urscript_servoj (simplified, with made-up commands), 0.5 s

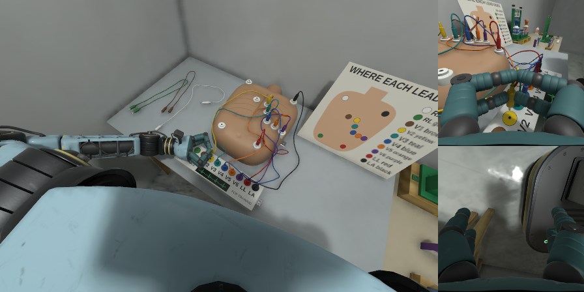R joints -43 7 0 59 -164 19 75, -52 -290 429, -5 0 -100, -5 100 0, 112, tips 19 -66 131, 19 66 131, -19 66 131, -19 -66 131. L joints -9 76 -40 122 -2 36 133, 321 111 895, 26 -96 -7, -96 -27 4, 0, tips 19 11 107, 19 1 107, -19 -10 108, -19 11 109. Torso joints 677. Base. Head 20 62. Camera 111 22 1358, 44 16 -88, 33 -94 0
right: servoj([-0.7573, 0.1149, 0.0073, 1.0276, -2.8543, 0.3276, 1.3126])
right: rq_move(0)
right: set_thumb([0.019, -0.066, 0.131])
right: set_index([0.019, 0.066, 0.131])
right: set_middle([-0.019, 0.066, 0.131])
right: set_ring([-0.019, -0.066, 0.131])
left: servoj([-0.1580, 1.3299, -0.6993, 2.1314, -0.0360, 0.6272, 2.3298])
left: rq_move(255)
left: set_thumb([0.019, 0.011, 0.107])
left: set_index([0.019, 0.001, 0.107])
left: set_middle([-0.019, -0.010, 0.108])
left: set_ring([-0.019, 0.011, 0.109])
set_torso([0.677])
set_base([0.000, 0.000, 0.0000])
set_head([0.3411, 1.0822])

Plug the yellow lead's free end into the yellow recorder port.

left: servoj([-0.1465, 1.3185, -0.7124, 2.1176, -0.0557, 0.6280, 2.3422])
left: set_thumb([0.019, 0.003, 0.101])
left: set_index([0.019, 0.013, 0.096])
left: set_middle([-0.019, 0.005, 0.097])
left: set_ring([-0.019, -0.005, 0.096])
set_base([0.000, 0.000, 0.0002])
set_head([0.3392, 1.0822])
